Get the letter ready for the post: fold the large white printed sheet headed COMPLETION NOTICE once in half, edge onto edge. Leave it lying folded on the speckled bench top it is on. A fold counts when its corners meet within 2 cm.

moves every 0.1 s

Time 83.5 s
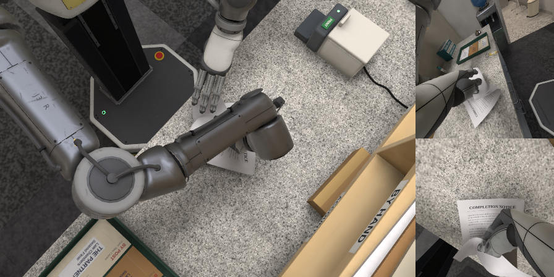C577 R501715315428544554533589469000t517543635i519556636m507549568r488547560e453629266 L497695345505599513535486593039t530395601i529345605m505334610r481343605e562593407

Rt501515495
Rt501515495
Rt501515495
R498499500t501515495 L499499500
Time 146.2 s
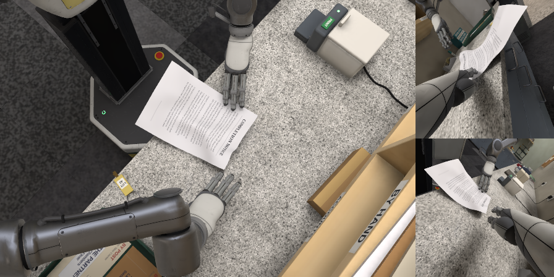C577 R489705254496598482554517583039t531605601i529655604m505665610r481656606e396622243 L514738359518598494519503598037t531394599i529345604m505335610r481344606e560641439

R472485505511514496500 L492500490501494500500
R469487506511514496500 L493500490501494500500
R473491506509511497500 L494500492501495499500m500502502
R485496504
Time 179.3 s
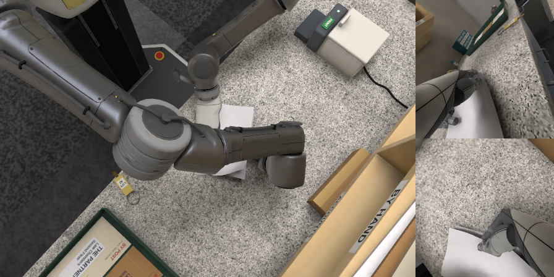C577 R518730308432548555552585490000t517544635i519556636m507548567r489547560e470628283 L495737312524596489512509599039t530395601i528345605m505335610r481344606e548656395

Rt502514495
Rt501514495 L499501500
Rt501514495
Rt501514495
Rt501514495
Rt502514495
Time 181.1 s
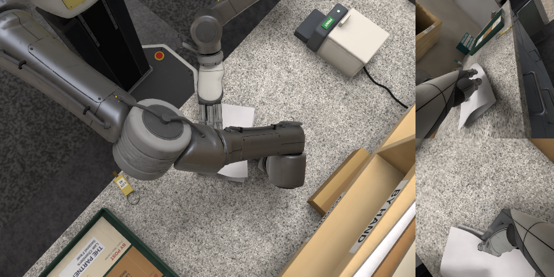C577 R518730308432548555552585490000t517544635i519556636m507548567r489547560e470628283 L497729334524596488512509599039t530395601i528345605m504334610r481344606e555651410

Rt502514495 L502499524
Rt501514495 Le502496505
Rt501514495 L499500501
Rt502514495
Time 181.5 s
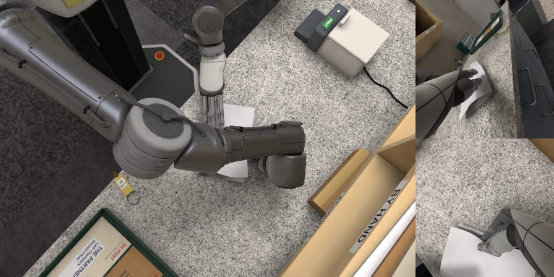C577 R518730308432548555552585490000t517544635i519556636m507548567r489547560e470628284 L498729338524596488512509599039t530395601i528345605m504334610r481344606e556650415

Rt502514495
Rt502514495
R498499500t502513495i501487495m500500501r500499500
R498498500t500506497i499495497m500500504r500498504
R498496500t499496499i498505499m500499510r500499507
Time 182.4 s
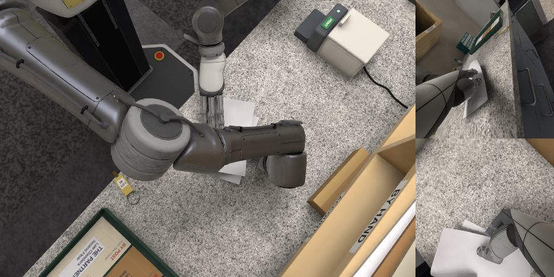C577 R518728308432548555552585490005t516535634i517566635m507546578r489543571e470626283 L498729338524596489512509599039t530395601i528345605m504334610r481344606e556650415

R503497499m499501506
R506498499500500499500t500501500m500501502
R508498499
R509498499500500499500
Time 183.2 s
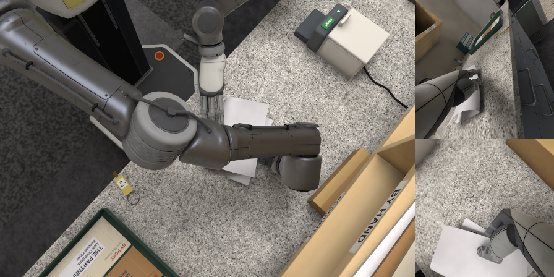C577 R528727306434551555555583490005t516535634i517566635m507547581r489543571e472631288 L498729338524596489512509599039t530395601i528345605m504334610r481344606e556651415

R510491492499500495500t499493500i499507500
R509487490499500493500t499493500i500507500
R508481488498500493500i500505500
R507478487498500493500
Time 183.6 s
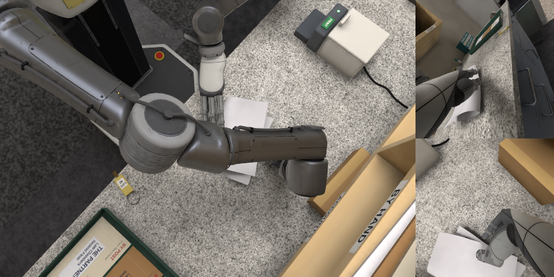C577 R532722302438557554562578489015t515529634i517573635m507547581r489543571e472628286 L498729338524596489512509599039t530395601i528345605m504334610r481344606e556651415

R505476487499500492500
R502477485499501491500
R498476482499501491500e487476480
R495475478498500491500
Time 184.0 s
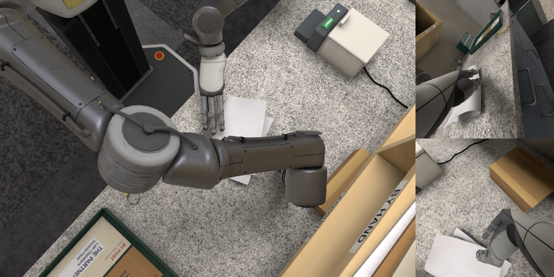C577 R534712294447566553572568487016t515528634i517573635m507547581r489543571e467617277 L498729338524596489512509599039t530395601i528345605m504334610r481344606e556651415

R492474476498500491500
R491478479499500493500
R493487488500500496500
R497495496
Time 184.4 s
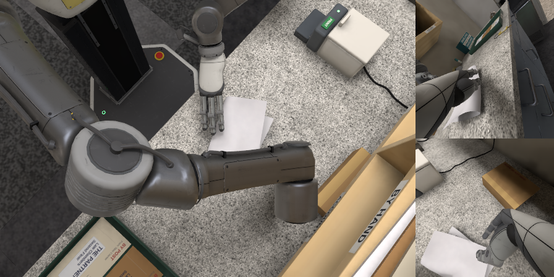C577 R532705287453571551578562486016t515528634i517573635m507547581r489543571e460608269 L498729338524596489512509599039t530395601i528345605m504334610r481344606e556650415

hold
hold
hold
R492498497499494496500
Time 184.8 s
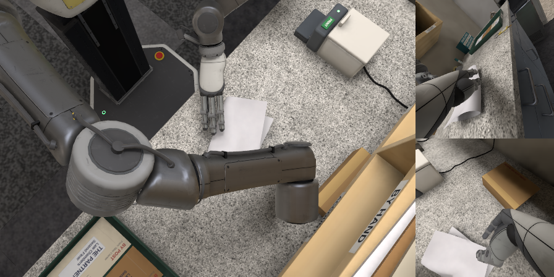C577 R532705287452572551578561487016t515528634i517573635m507547581r489543571e459609269 L498729338524596489512509599039t530395601i528345605m504334610r481344606e556650415

R485496493498488491500
R482496491497486489500
R481496491497486489500e481494485
R482497491498485490500e481497487
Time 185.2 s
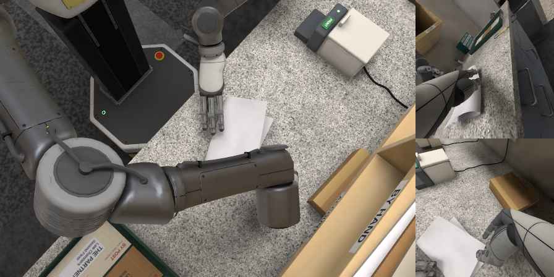C577 R525704282455581538588548502016t515528634i517573635m507547581r489543571e452605262 L498729338524596489512509599039t530395601i528345605m504334610r481344606e556651415

R482497491498485490500e481498487
R483498491498486490500
R482498491498486490500
R481498491498486490500
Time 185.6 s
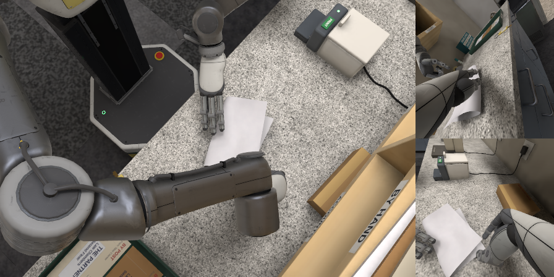C577 R518704278460588526591535520016t515528634i517573635m507547581r489543571e442603256 L498729338524596489512509599039t530395601i528345605m504334610r481344606e556650415

R481497491497486489500
R482498491497485489500
R482499491498485490500
R482499491498486490500
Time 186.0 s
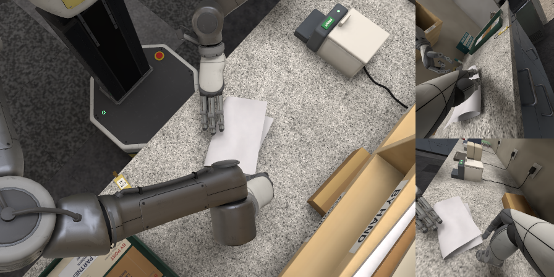C577 R511704273470594515590522538016t515528634i517573635m507547581r489543571e431604251 L498729338524596489512509599039t530395601i528345605m504334610r481344606e556650415

R482499491498486490500e477507491
R481499491498485490500e478507492
R481500492498485490500e476511492
R482501491497486490500e475514492
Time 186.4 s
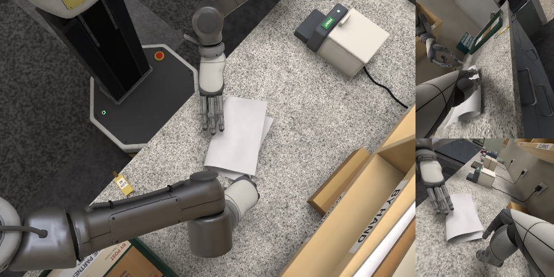C577 R504704269483598507582510557016t515528634i517573635m507547581r489543571e420606247 L498729338524596489512509599039t530395601i528345605m504334610r481344606e556651415

R482503491497486490500e476515493
R481505491498486490500e477514494
R481506491498486490500
R482506490498485490500
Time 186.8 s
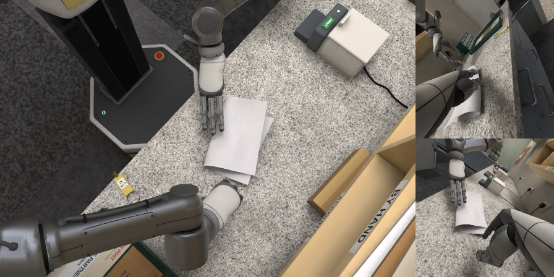C577 R498706264497600501569501572016t515528634i517573635m507547581r489543571e409611244 L498729338524596489512509599039t530395601i528345605m504334610r481344606e556651415

R481507491498485490500
R481508491498486490500
R482509491497486490500
R482510490497486490500
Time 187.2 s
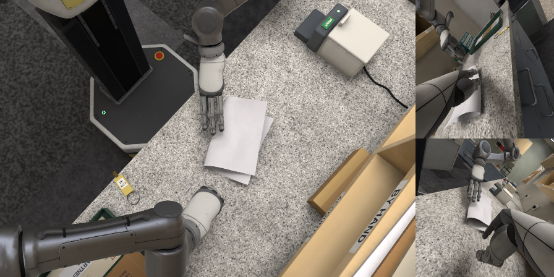C577 R491710259512599499552495585016t515528634i517573635m507547581r489543571e399618243 L498729338524596489512509599039t530395601i528345605m504334610r481344606e556651415

R482511490497485490500
R482511490498485490500e485517502
R483510491498486490500e488515502
R489506495498491494500e496509501
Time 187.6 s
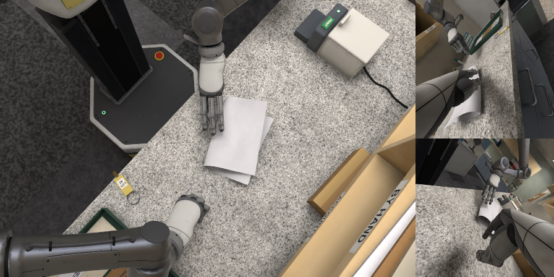C577 R484715255527596500533491594016t515528634i517573635m507547581r489543571e391625244 L498729337524596489512509599039t530395601i528345605m504334610r481344606e556650415

R496502499499497498500
hold
hold
hold
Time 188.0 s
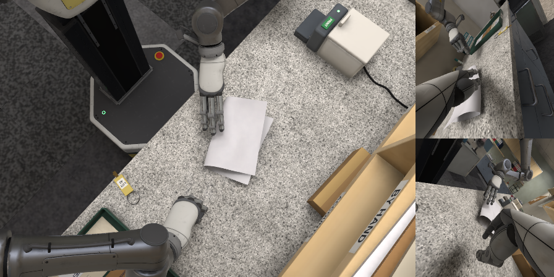C577 R484715254527596500532491594016t515528634i517573635m507547581r489543571e391625244 L498729338524596489512509599039t530395601i528345605m504334610r481344606e556651415

hold
R501499502
R502499503
hold
hold
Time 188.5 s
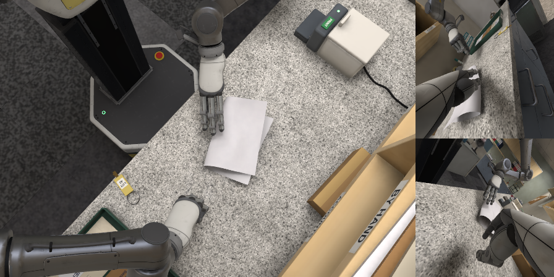C577 R484715255527596500532491594016t515528634i517573635m507547581r489543571e391625244 L498729338524596489512509599039t530395601i528345605m504334610r481344606e556651415

hold
Rt500501500i499503500
Rt502510500i500518501m499498509r500499504
Rt507539493i502548493m497523544r499504528
Rt512562478i508566478m495578551r495542556
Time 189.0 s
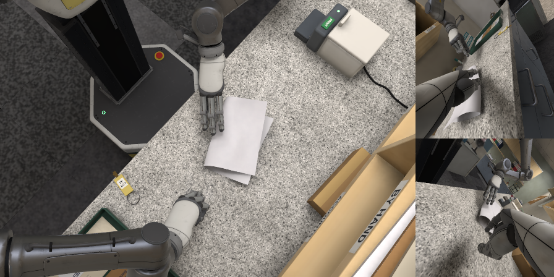C577 R484715255527596500532491594014t519553632i517610633m505557615r489543592e391625244 L498729338524596489512509599039t530395601i528345605m504334610r481344606e556651415

Rt513560470i509553474m499611517r492599537
Ri509529479m501585486r494601503
Rt503513489i506512488
Rt502507493i503506494m501511490r500517488
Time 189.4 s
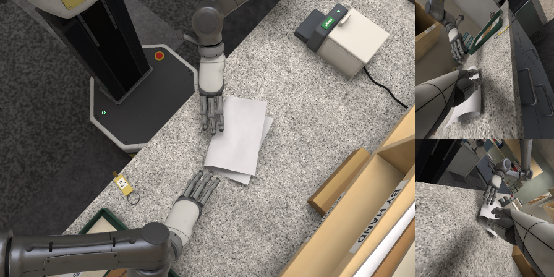C577 R484715255527596500532491594039t529601605i528653607m505659616r482650612e391625244 L498729338524596489512509599039t530395601i528345605m504334610r481344606e556651415

Ri501503497m500507493r499508493
R502500505r499506494 L502498501500501499500
R507503514498498498500 L507494501500505497500
R512506522497497497500 L512491501501508495500
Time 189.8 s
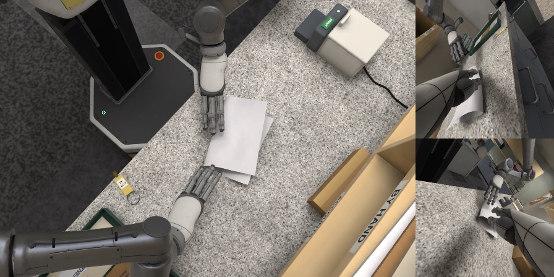C577 R486716258529596499530492595039t530605601i529655605m505665610r481656605e392626244 L500727337527596488517508598039t530395601i528345605m504334610r481344606e557649415

R513507524497497496500 L515491500501509495500
R512506523497497496500e511505501 L515493500501510495500
R511506521497497496500e511504501 L514494500501510495500
R509506519497497496500e511504501 L514495500501509495500
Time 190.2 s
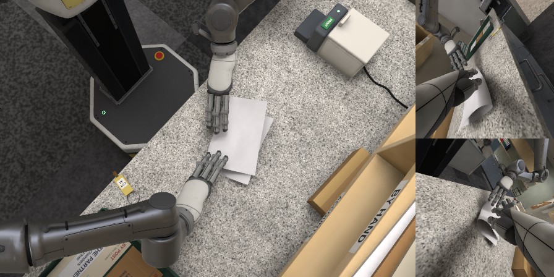C577 R492720267534594496526495597039t530605601i529655605m505665610r481656605e396628244 L506725337532594485531504595039t530395601i528345605m504334610r481344606e560640416

R507507517497497497500 L513497500501507496500
R506506516497498497500 L513499500500506498500
R505505515 L513499500500505499500
R504505512 L514500500500504500500
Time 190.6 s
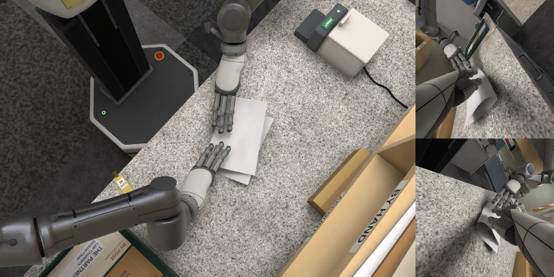C577 R494723273537593494523497597039t530605601i529655605m505665610r481656605e399629244 L512724337534593483539503592039t530395601i528345605m504334610r481344606e562634418

R503505511 L514500500500504500500e503490506
R501507509 L511503500500504500500e502493503
R500509505 L506506500
R499510502 L502509500
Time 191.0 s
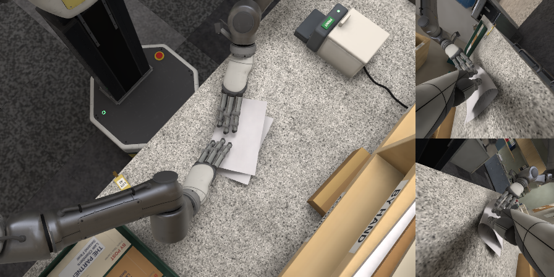C577 R495726275537593494523497597039t530605601i529655605m505665610r481656605e400631245 L516726336533593482543503590039t530395601i528345605m504334610r481344606e563632420

R497510501500501500500 L500510500500501500500
R496510501500502500500 L501510499500502500500
R495510501500503500500 L503510499500503500500
R495509501500504500500 L504510498500504500500
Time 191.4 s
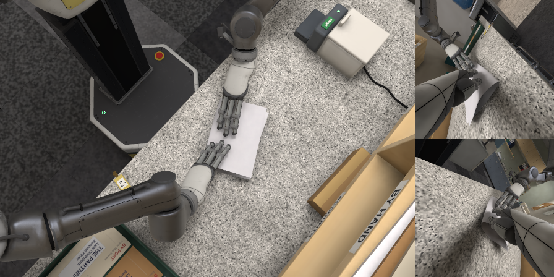C577 R494731275537593493526497596039t530605601i529655605m505665610r481656605e400634246 L517731335532593481546502589039t530395601i528345605m504334610r481344606e562635420

R494509502500504500500 L504510497500505500500
R494509502500504500500e500503501 L504510497499504500500
R494509502500504500500e501500500 L503509498499503500500
R496506502500503500500e501500500 L502506499500503500500
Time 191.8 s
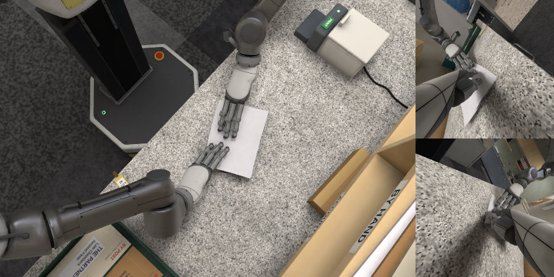C577 R492734276536593491532496595039t530605601i529655605m505665610r481656605e399634246 L519735334531593479550503586039t530395601i528345605m504334610r481344606e562638421

Re501503501
L499500500
hold
hold
hold
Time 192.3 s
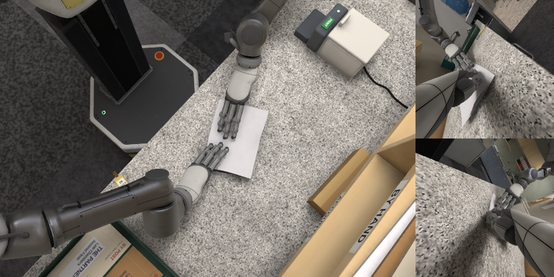C577 R491735276536593491533496594039t530605601i529655605m504666610r481656605e399635246 L519736334531593478552503585039t530395601i528345605m504334610r481344606e561638420

R500501501
R500502501
R499501501 L497496503500497500500
L493494507500494500500
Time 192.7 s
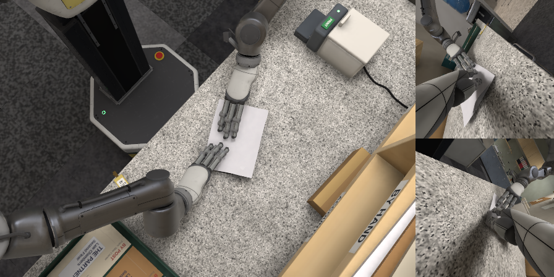C577 R491736276536593491533496594039t531605601i529655605m504666610r481656605e399635246 L518735334531593479549503587039t530395601i528345605m504334610r481344606e561638420

L488494515500490500500e500503503
L485495522500487500500e498509506
L485499522500487499500e497513507
L489503517500491499500e496514505
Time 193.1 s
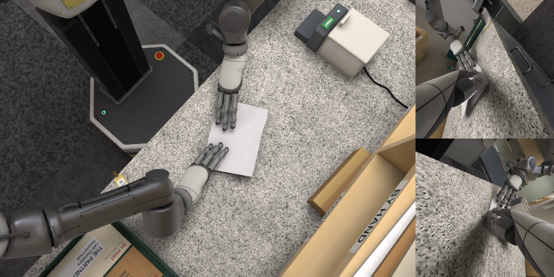C577 R491736276536593491533496594039t530605601i529655605m504666610r481656605e399635246 L513734342534593485534503594039t530395601i528345605m504334610r481344606e561641423

R500500501 L493506510500495500500e496512503
R500501501 L497507504e498507501
R500502501 L499506501
R499503501 L500506500
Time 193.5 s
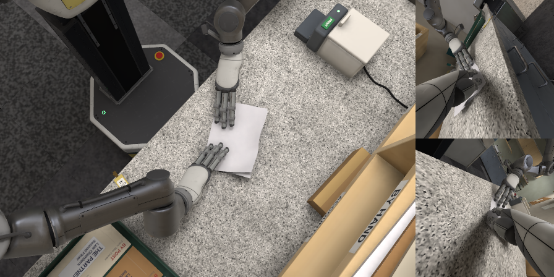C577 R491737276536593491533496594039t531605601i529655605m504666610r481656605e399636246 L512737344534593486531503595039t530395601i528345605m504334610r481344606e559645424

R499502501 L500504500
R499502501 L500503501
R500502501499500500500t500499501
Li501501500
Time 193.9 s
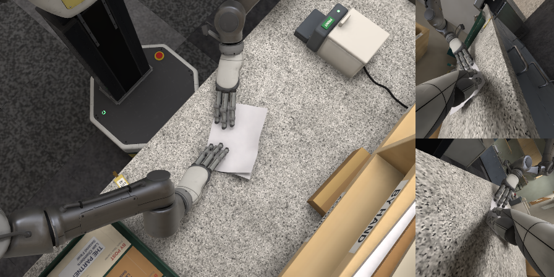C577 R491737276536593491533496594039t531606600i529655604m504666610r481656605e399637246 L512737344534593485531504595038t531394599i528345604m504334610r481344606e559646425

hold
Rt499498502
Ri501499501
Rt499498503 Lt499503503
Rt500499502 Li501500501
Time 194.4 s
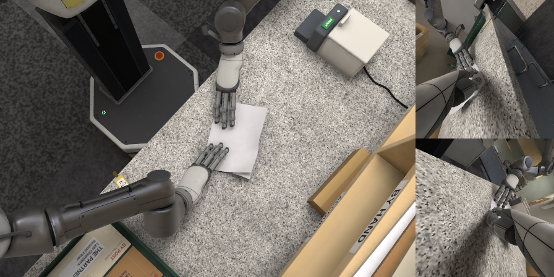C577 R492737276536593492532496594039t531606600i529655604m504666610r481656605e399637246 L512737344534593485531504595038t531394599i529345604m504334610r481344606e559646425

Rt499498503 Lt499504504
Lt499503503
Rt499498502 Lt499503504i500501501
Rt499497504 Lt499504505i500501501
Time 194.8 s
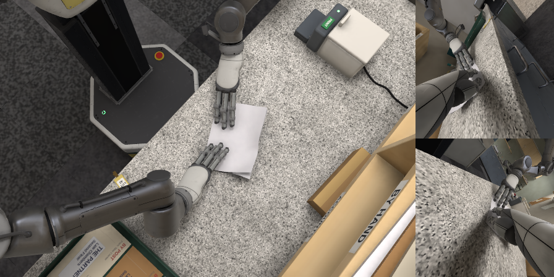C577 R492737276536593492533496594039t531606600i529655604m504666610r481656605e399637246 L512737344534593485531504595039t531395600i529345604m504334610r481344606e559646425

hold
Rt499496504 L500502501t499503504
Ri501499501 Lt499504505
Rt499495506 Lt499503504i500501501
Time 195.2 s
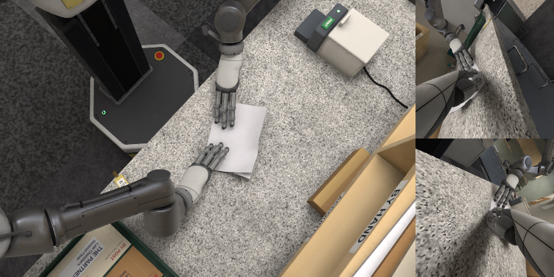C577 R492737276536593492533496594038t531606600i529655605m504666610r481656605e399637246 L512737344534593485531504595038t531394600i529345604m504334610r481344606e559646425

R499498500
R499495500t499495505
R501493502499498500500 Lt499504505
R504492506499495500500i499501500
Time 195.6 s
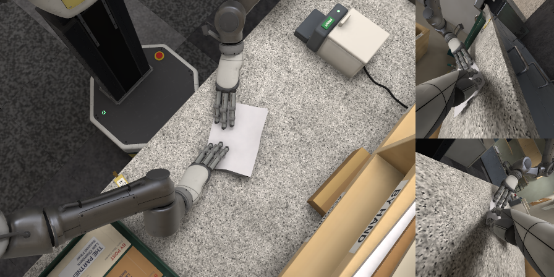C577 R492735276536593492531497595042t530601604i530654605m504666610r481656605e399636246 L512737343534593485531504595038t531394600i529345604m504334610r481344606e559646425

R508495511499492500500t500501499 Lt499505506
R509499514500491500500t501503497 Li500501501
R506503512500494500500i500501498
R503506508 Lt498506507i500499500
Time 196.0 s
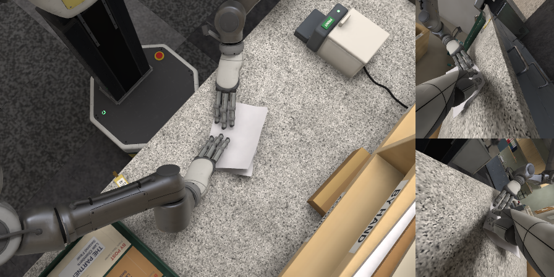C577 R495736281537593495521497598040t530604602i529655605m504666610r481656605e403638247 L512737343534593485531504595038t531394600i529346605m504334610r481344606e559646425

R500507504t500501499
R499505501i500501498
R499503501
Ri501502497
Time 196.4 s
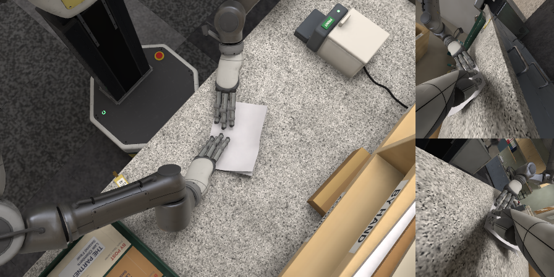C577 R495737282537593496521496598038t531605600i528654606m504666610r481656605e404640247 L512737343534593485531504595039t531395600i529345605m504334610r481344606e559646425

R500502501t500499502i501503496 Lt498507507
hold
Ri501502496
Ri501502495 Lt498508509
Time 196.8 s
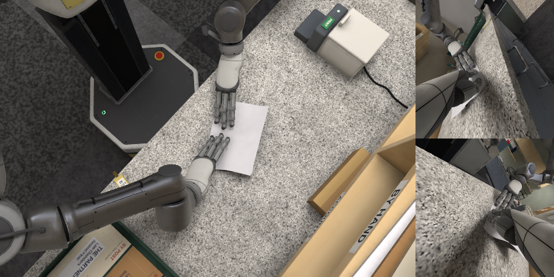C577 R495737282537593496521496598038t531606599i528655605m504666610r481656605e404640247 L512737343534593485531504595040t530396600i529345605m504334610r481344606e559646425

R499497501 Lt498509510i500500499
R499494500e503495499
R499492497t499498502i500499501e501493498
R498492493t500499501i500498504e499494498
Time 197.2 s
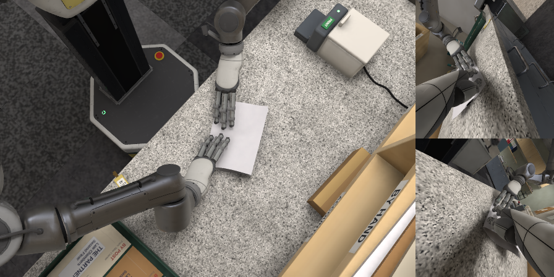C577 R495735281537593495521497598040t530604602i529656602m504666610r481656605e404638247 L511737343534593485531504595040t530396601i529345604m504334610r481344606e559646425

R496495488 Li500500501
R495499484t500501499i500500501
R495504488 Lt498508509i500501501
R498506493 Li500499499
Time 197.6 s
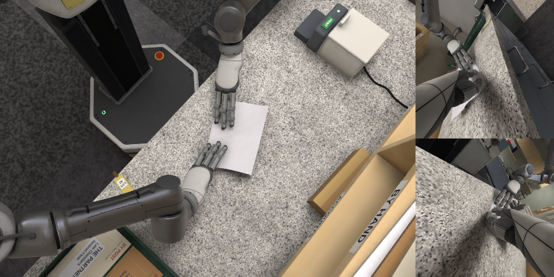C577 R493736275537593495521497598040t530605601i529655604m504666610r481656605e401638247 L511737343534593485531504595040t530396601i529345605m504334610r481344606e559646425

R499507498 Lt498507508i500500499
R500505500 Li500501500
R500502501 L501500502
Rt500499502 L500496502t498506507
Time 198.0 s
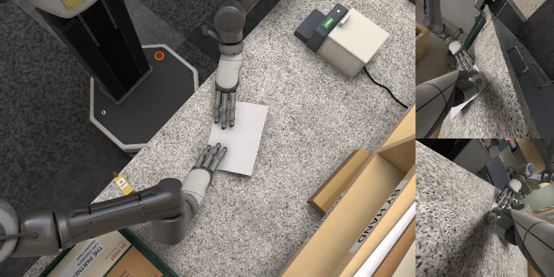C577 R493737274537593495521496598038t531606599i529655604m504666610r481656605e401640247 L511737343534593485531504595041t530397602i529346604m504334610r481344606e559646425

L500494499
L499494495t499502503
L497496489t500499499
Rt500499502 L495499486t501494494
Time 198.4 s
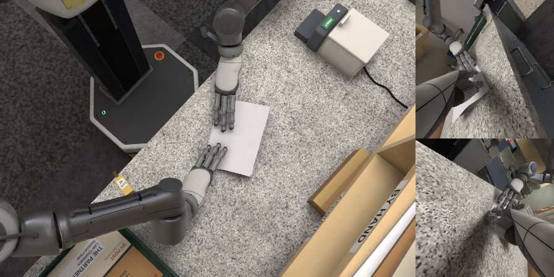C577 R493737275537593496521496598038t531606599i529655604m504666610r481656605e401640247 L511735340534593486531503595044t529400606i529345604m504334610r481344606e560645422

Rt499497504 L496503489
L498505494e497503491
L498506498e498503495
Rt499496504 L499505500e498504498
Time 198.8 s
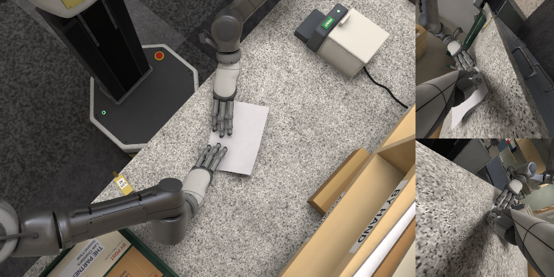C577 R493737275537593496521496598038t531606600i529655604m504666610r481656605e401640247 L510737337534593486531503595038t531394600i529345604m504334610r481344606e558646418

Rt499496504 L500504502t500501501e499503500
Rt499496505 Lt500501501e500501499
Rt499498503 Lt499502502
Rt499497503 Lt499503504
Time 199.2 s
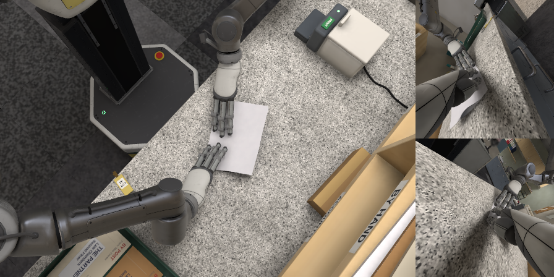C577 R493737275537593496521496598039t531606600i529655604m504666610r481656605e401640247 L510737338534593485531504595037t531393598i529345604m504334610r481344606e558647419

Rt499496504
Rt499496505 Lt499504505
R500499500t499495506 L499499501
R500497500t499496505 L500498501
